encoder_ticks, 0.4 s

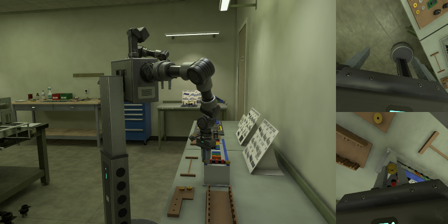R joints -4 94 -54 117 -34 -19 104, 198 -548 136, 0 0 -100, -2 100 0, 24. L joints 131 40 -130 101 -73 28 144, 520 362 478, 0 0 -100, 0 -100 0, 110. Torso joints 927. Base. Camera -685 -1577 605, 53 84 -15, 84 -54 -2
1998,3113,1439,3379,1660,1830,3229,24,3543,2502,564,3194,1214,2366,3684,110,927,0,0,2048

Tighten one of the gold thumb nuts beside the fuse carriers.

2000,3112,1437,3379,1659,1830,3331,0,3543,2502,564,3194,1214,2366,3684,110,927,0,0,2048
